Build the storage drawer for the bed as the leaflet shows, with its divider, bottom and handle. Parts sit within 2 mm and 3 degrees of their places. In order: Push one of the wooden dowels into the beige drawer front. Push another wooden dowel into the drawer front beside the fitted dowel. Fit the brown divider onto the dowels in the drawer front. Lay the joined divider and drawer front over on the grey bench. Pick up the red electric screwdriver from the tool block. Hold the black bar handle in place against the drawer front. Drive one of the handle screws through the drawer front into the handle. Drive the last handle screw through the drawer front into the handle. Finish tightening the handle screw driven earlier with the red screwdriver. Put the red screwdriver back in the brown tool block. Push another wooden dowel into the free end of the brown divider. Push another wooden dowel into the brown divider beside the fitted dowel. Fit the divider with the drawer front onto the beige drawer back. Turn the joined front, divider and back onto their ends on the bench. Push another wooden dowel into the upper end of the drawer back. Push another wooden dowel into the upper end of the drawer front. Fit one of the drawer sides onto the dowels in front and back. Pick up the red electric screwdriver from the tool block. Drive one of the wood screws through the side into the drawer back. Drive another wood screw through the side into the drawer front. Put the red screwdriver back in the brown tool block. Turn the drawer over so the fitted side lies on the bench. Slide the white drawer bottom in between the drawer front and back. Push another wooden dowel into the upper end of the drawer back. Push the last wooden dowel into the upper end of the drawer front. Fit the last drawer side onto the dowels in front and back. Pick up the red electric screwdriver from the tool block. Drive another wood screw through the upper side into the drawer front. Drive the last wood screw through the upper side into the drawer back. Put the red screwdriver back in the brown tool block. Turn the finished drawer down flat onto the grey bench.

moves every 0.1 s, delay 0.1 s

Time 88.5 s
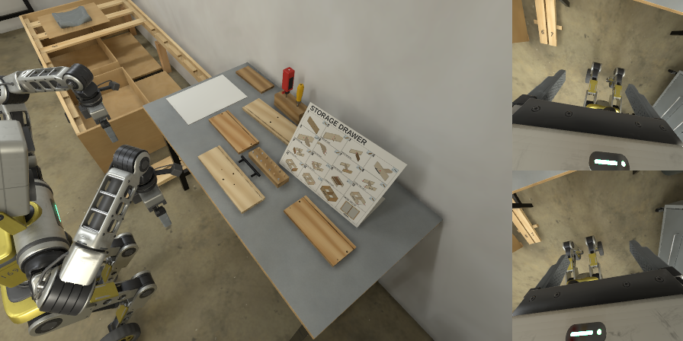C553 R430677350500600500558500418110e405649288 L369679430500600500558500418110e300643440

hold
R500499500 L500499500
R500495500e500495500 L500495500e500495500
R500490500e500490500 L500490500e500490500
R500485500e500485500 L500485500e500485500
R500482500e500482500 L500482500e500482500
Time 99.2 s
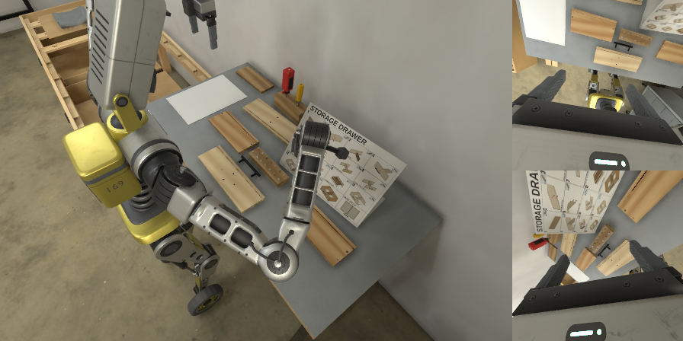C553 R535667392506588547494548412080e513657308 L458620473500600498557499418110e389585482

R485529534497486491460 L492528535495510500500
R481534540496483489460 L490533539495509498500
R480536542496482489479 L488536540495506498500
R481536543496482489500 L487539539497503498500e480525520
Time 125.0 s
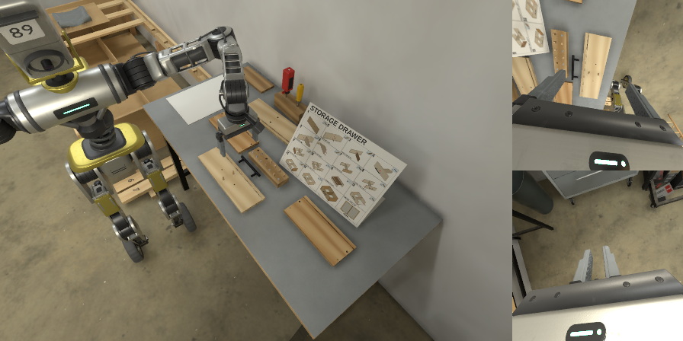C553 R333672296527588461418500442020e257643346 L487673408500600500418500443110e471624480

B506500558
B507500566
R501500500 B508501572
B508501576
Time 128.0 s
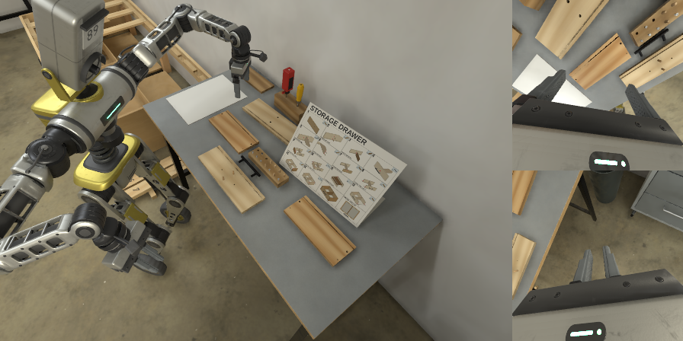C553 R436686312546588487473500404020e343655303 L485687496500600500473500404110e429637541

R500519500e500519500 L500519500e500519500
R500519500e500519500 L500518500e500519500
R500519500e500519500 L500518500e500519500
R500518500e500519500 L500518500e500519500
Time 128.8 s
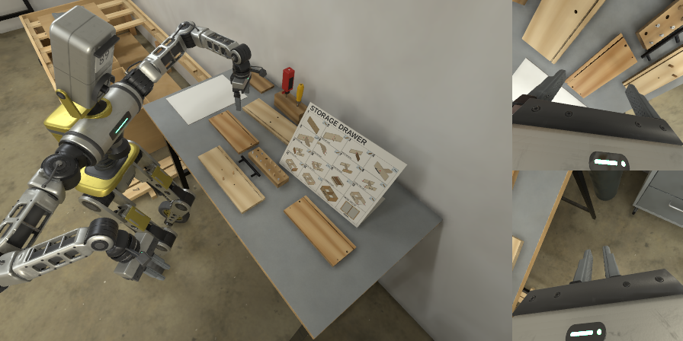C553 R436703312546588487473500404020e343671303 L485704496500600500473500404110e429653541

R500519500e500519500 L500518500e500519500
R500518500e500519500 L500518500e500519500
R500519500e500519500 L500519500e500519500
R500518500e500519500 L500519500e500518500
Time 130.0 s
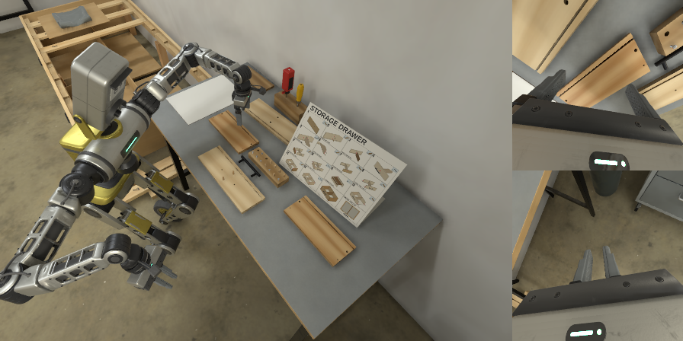C553 R436722312546588487473500404020e343693303 L485723496500600500473500404110e429674541

hold
hold
hold
R501490500498498497500 L501502508497497500480
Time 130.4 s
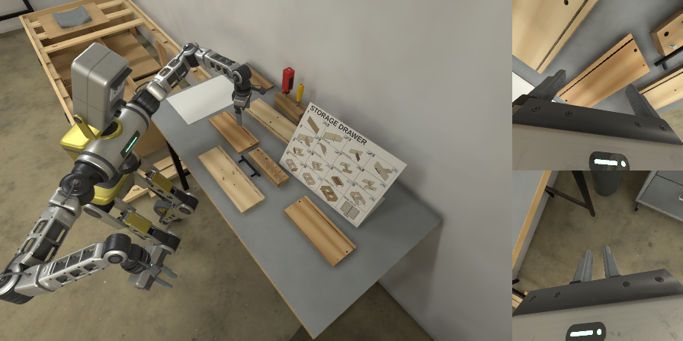C553 R436722312546588487473500404020e343693303 L485723496500600500473500404110e429674541

R502477500496497493500 L502503518494494499500
R503459500493496487500 L504504534489489498500
R504444499491495482500 L507505546487484498500
R505433499491496479500 L508506555487479497500
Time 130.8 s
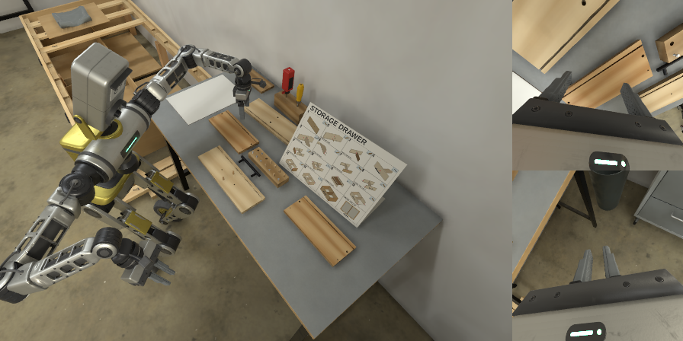C553 R437706312561577482478495403020e339691304 L487724509503599486488486402090e421682548

R505430499493498478500 L509506558489477495500
R505432499497501478500 L510506560493475494500
R504437498500504480500 L510507562497474494500
R503452499501504485500 L510507563502474493500
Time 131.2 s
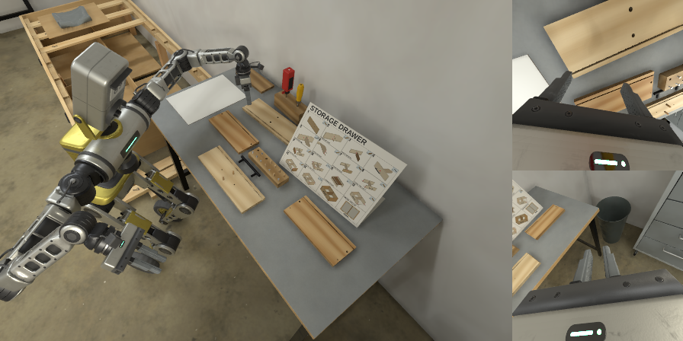C553 R439677311582553477475496403020e339690304 L491727535518596478521474406090e411691553

R502469500501503490500 L510507564506475491500
R501485499501501495500 L510506565510477490500
R500496500501500498500 L510505566513479489500e491510501
R500500500 L510505567516482489500e492511501
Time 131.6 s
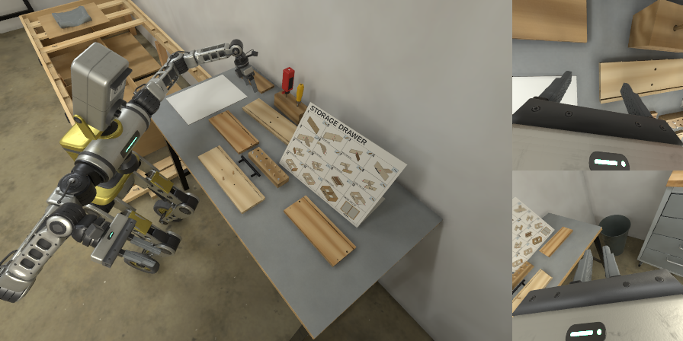C553 R439669311586545476473500404020e341690303 L495730563535594498549480415090e405695555

L510504567519485488500
L510504567522489488500
L510504564522492488500
L511506553519496490500
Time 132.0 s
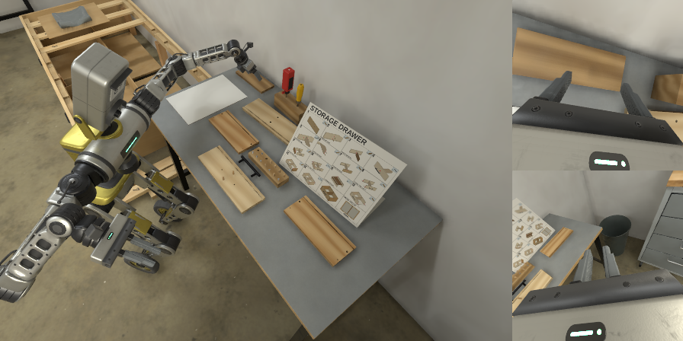C553 R439669311586545476473500404020e341690303 L498732591548582531562493422090e403698556

L511508539515499492500
L509507523509500495500
L507506510
hold
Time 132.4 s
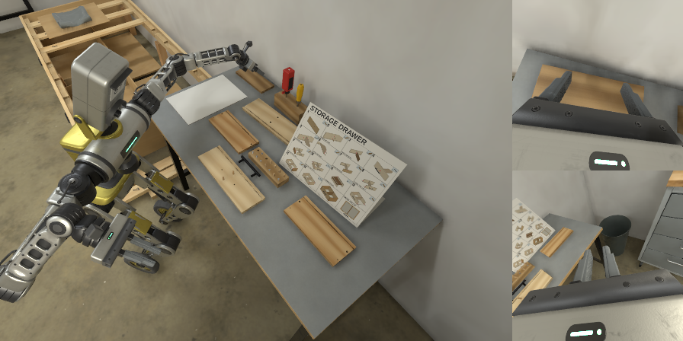C553 R439669311586545476473500404020e341690303 L501735603553573542563499422090e404697555

L502501500
L501500499
hold
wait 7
L503501502
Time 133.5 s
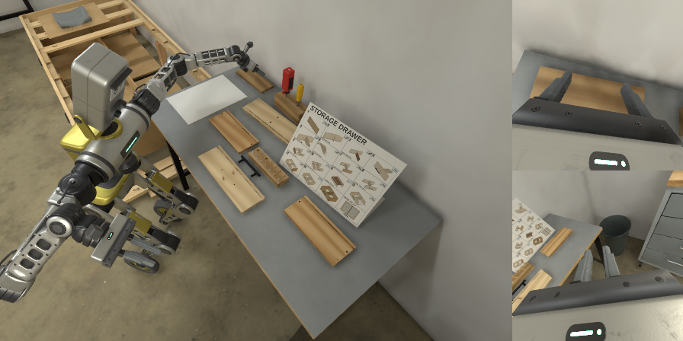C553 R439669311586545476473500404020e341690303 L502736603553573542563500422090e405697555

L506503504
L509506508
L512507510500501500500
L512508510
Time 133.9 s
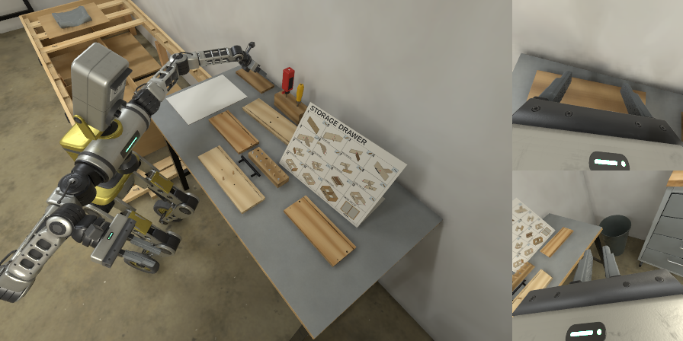C553 R439669311586545476473500404020e341690303 L506738606554573542562500422090e410693554

L510508508
L506508505
L503507502
L501507501
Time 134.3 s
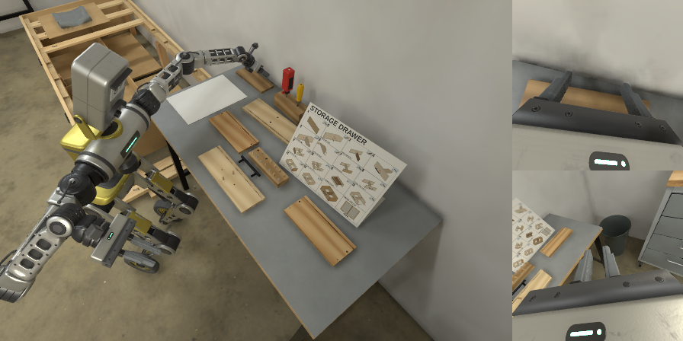C553 R439669311586545476473500404020e341690303 L509741608554573542562500421090e416691551

L501506501
L500506500
L499506498
L497505495
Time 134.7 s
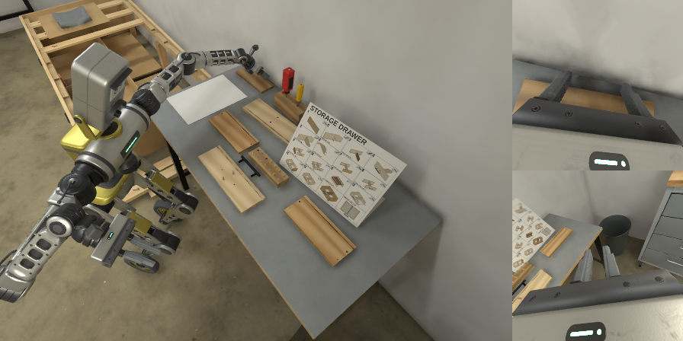C553 R439669311586545476473500404020e341690303 L509744608554573542562500421090e417691551

L496504492500501500500
L495502487500502500500
L494502484
L494501482500502501500
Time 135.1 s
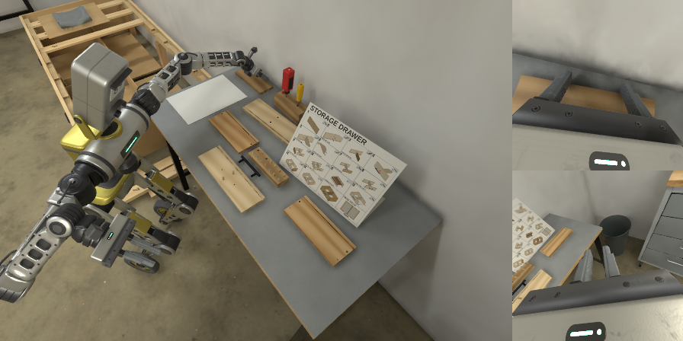C553 R439669311586545476473500404020e341690303 L507744603555573541560500420090e411693553

L494501482500502500500
L494501483500502500500
L495501484
L496501488500502501500
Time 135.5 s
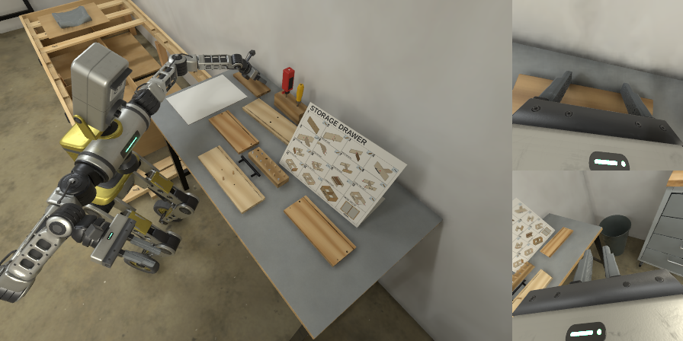C553 R439669311586545476473500404020e341690303 L505744596556573540558500419090e405696555

L497501492
hold
L500501499499500500500
L501499501
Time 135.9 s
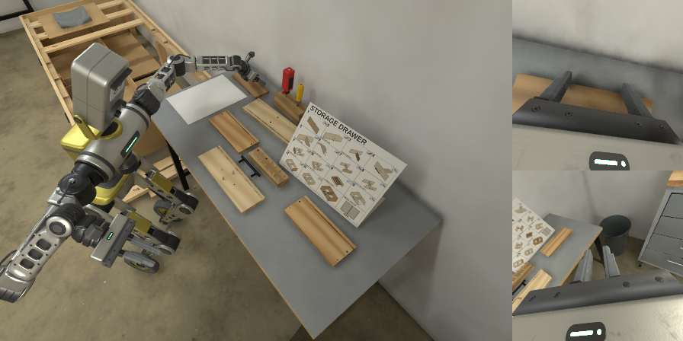C553 R439669311586545476473500404020e341690303 L504744594556573539557501418090e403697556

L502494502
L504484502
L504477502
L503478502
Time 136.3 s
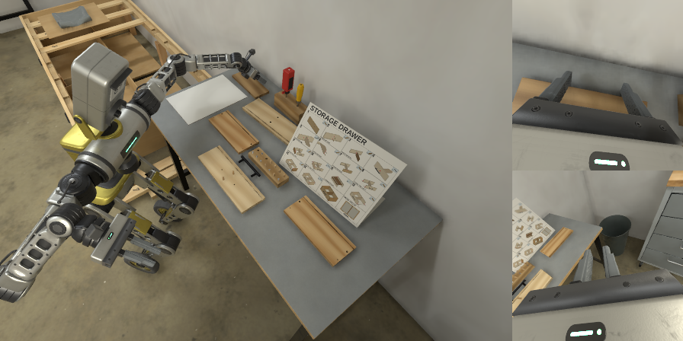C553 R439669311586545476473500404020e341690303 L505740594556573539557500418090e404697555

L501483501
L501490500
hold
hold
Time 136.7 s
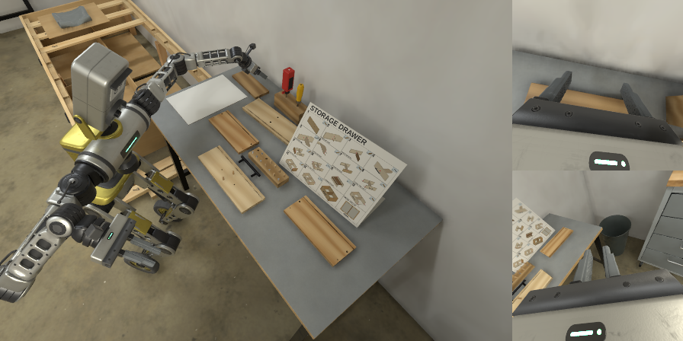C553 R439669311586545476473500404020e341690303 L505734595556573539557500418090e405696555

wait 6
L499503501
L498507503
L498513505500501500500
L498517505
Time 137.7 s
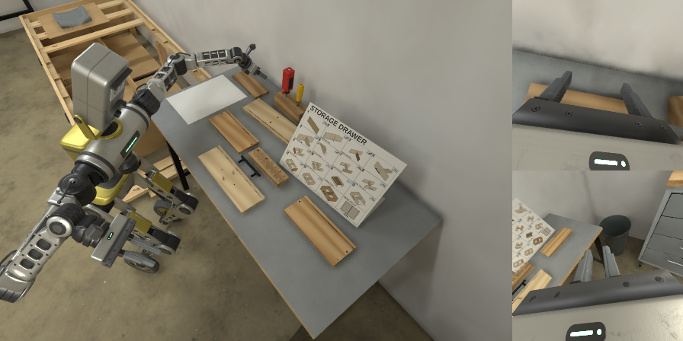C553 R439669311586545476473500404020e341690303 L505736596556573539557500418090e405696555

L498518504
L498516502
L497513500
L495509498
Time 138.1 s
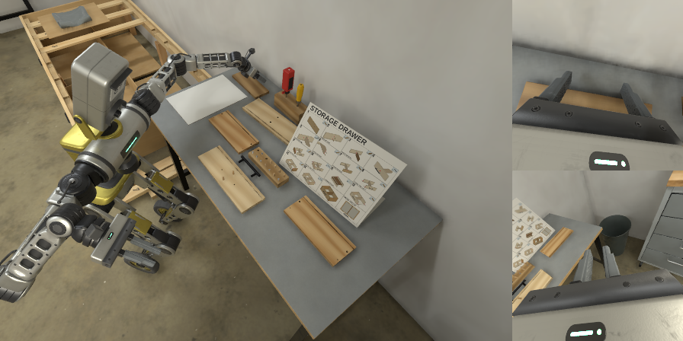C553 R439669311586545476473500404020e341690303 L504743597556573539557500418090e404696555

L493505496
L492502494500499500500
L490501494
L490501494
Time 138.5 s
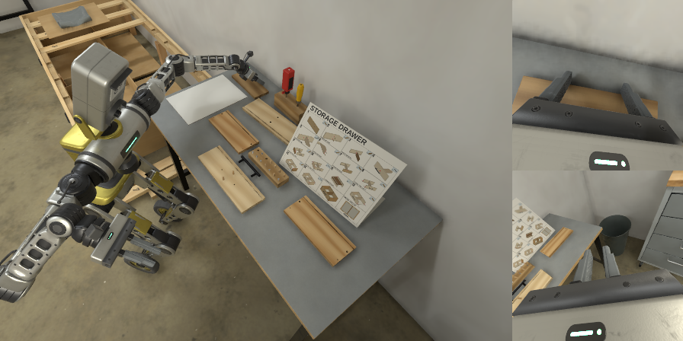C553 R439669311586545476473500404020e341690303 L501745595556573539557500418090e400698556

L492501496
L495501497500499500500
hold
hold
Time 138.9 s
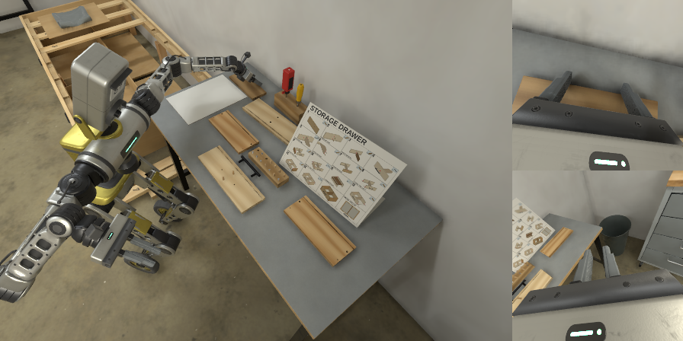C553 R439669311586545476473500404020e341690303 L498745593556573540558500418090e397699557

L501499501
L503495502
L504486502
L504479502
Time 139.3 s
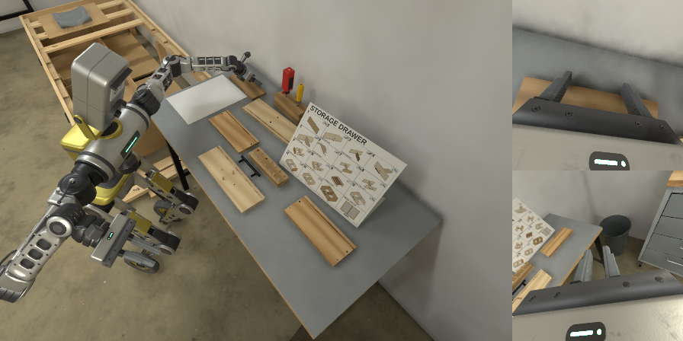C553 R439669311586545476473500404020e341690303 L499743594556573540558500419090e398699556

L503480502
L502485501
L500491500
hold
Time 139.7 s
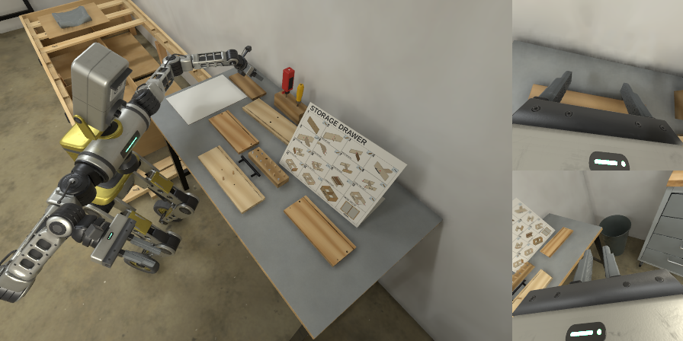C553 R439669311586545476473500404020e341690303 L500736595556573540558500418090e399698556

L500500500
hold
hold
hold
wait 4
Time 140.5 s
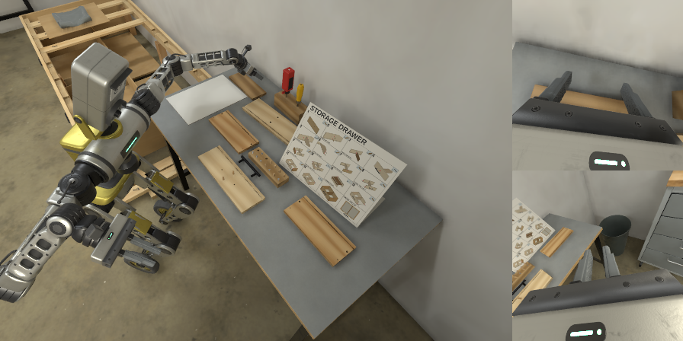C553 R439669311586545476473500404020e341690303 L500736595556573540558500418090e399698556

hold
L499499500500495501520
L497499499500489501500
L494498497500481502500
L491497497500474503500
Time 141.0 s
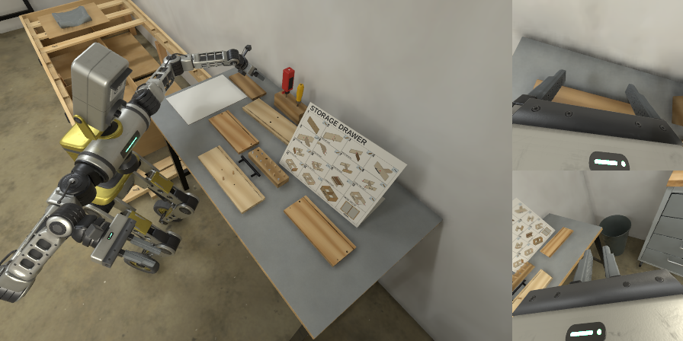C553 R439669311586545476473500404020e341690303 L498735594548574548570501428110e401697556

L490496496500469502500
L489497495500466500500
L489497495500465499500
L489497495500466499500
